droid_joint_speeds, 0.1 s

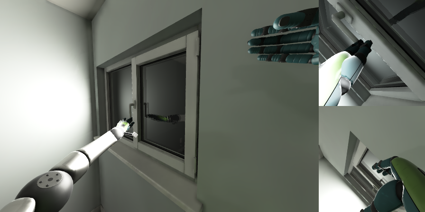R joints 42 118 22 125 90 -29 134, 309 -218 1630, 52 85 11, 79 -53 31, 96, tips 15 -12 123, 21 106 124, 4 106 125, -13 107 122, -28 104 102. L joints 100 3 -111 18 -121 14 -133, 933 146 1261, 74 5 -67, -67 12 -73, 28, tips 56 -104 74, 34 -140 101, 30 -154 96, -17 -145 97, -39 -121 88. Camera 139 -14 1518, 99 -10 -8, -10 -99 0

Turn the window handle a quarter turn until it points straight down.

[-0.01, 0.00, 0.00, 0.00, -0.01, 0.01, 0.00, 0.00, 0.000, 0.000, 0.000, 0.000, 0.000, 0.000, 0.000, 0.000, 0.000, 0.000, 0.000, 0.000, 0.000, 0.000, 0.000, -0.01, -0.03, 0.03, -0.06, 0.06, -0.01, -0.10, 0.88, 0.000, 0.000, 0.000, -0.006, 0.023, 0.026, -0.005, -0.012, 0.000, 0.000, 0.000, 0.000, 0.000, 0.000, 0.000]
